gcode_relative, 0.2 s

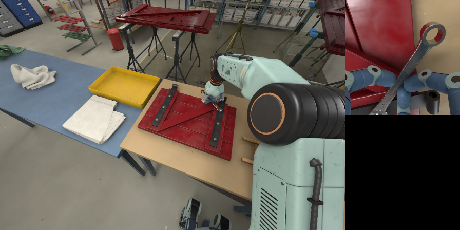R 567 270 58, 16 -5 -99, 84 -52 16, 9, tips 0 -18 132, 8 6 129, -8 7 130. Base. Camera 39 244 582, 52 27 -81, 46 -89 0

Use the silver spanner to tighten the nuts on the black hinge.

G91 G1 X3.9 Y-2.7 Z-0.1 A0.0 B0.0 C-3.1 S0.0
